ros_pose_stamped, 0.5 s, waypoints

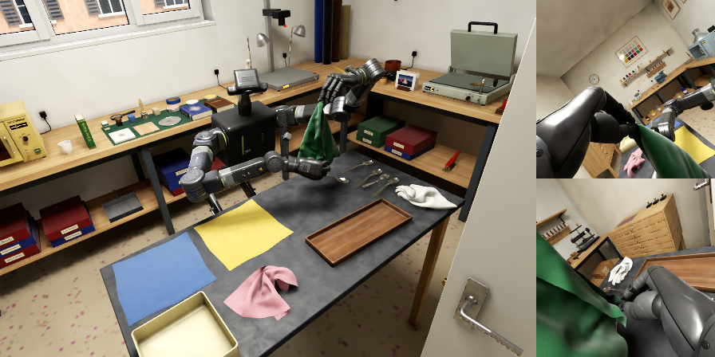R 543 56 169, -16 91 -39, 99 17 0, 0, tips 13 43 125, 22 49 125, 5 50 125, -12 48 122, -28 49 109. L 504 77 418, -12 -69 -71, 11 70 -70, 0, tips 18 -39 125, 23 -52 126, 6 -47 126, -13 -47 122, -27 -49 109. Base. Camera 1319 -738 823, -70 46 -54, 59 80 -8
right_pose: {position: {x: 0.5432, y: 0.0555, z: 0.1693}, orientation: {x: -0.536, y: -0.637, z: -0.358, w: 0.423}}
right_gripper: {position: 0.0000}
right_thumb: {thumb_x: 0.0134, thumb_y: 0.0429, thumb_z: 0.1248}
right_index: {index_x: 0.0217, index_y: 0.0494, index_z: 0.1254}
right_middle: {middle_x: 0.0052, middle_y: 0.0503, middle_z: 0.1252}
right_ring: {ring_x: -0.0124, ring_y: 0.0475, ring_z: 0.1220}
right_little: {little_x: -0.0279, little_y: 0.0494, little_z: 0.1090}
left_pose: {position: {x: 0.5043, y: 0.0772, z: 0.4182}, orientation: {x: -0.073, y: -0.922, z: 0.378, w: 0.033}}
left_gripper: {position: 0.0000}
left_thumb: {thumb_x: 0.0176, thumb_y: -0.0395, thumb_z: 0.1254}
left_index: {index_x: 0.0229, index_y: -0.0522, index_z: 0.1263}
left_middle: {middle_x: 0.0064, middle_y: -0.0473, middle_z: 0.1255}
left_ring: {ring_x: -0.0125, ring_y: -0.0470, ring_z: 0.1220}
left_little: {little_x: -0.0272, little_y: -0.0489, little_z: 0.1095}
base: {forward: 0.0000, left: 0.0000, turn_left: 0.000}

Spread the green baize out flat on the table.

right_pose: {position: {x: 0.5496, y: 0.0136, z: 0.1793}, orientation: {x: -0.551, y: -0.679, z: -0.338, w: 0.348}}
right_thumb: {thumb_x: 0.0192, thumb_y: 0.0790, thumb_z: 0.1058}
right_index: {index_x: 0.0186, index_y: 0.0289, index_z: 0.1148}
right_middle: {middle_x: 0.0050, middle_y: 0.0402, middle_z: 0.1199}
right_little: {little_x: -0.0276, little_y: 0.0510, little_z: 0.1095}
left_pose: {position: {x: 0.5134, y: 0.0929, z: 0.4122}, orientation: {x: 0.046, y: -0.933, z: 0.357, w: -0.015}}
left_gripper: {position: 0.0009}
left_thumb: {thumb_x: 0.0197, thumb_y: -0.0780, thumb_z: 0.1050}
left_index: {index_x: 0.0182, index_y: -0.0295, index_z: 0.1156}
left_middle: {middle_x: 0.0048, middle_y: -0.0376, middle_z: 0.1202}
left_ring: {ring_x: -0.0125, ring_y: -0.0476, ring_z: 0.1220}
left_little: {little_x: -0.0270, little_y: -0.0497, little_z: 0.1094}
base: {forward: 0.0005, left: 0.0001, turn_left: 0.000}
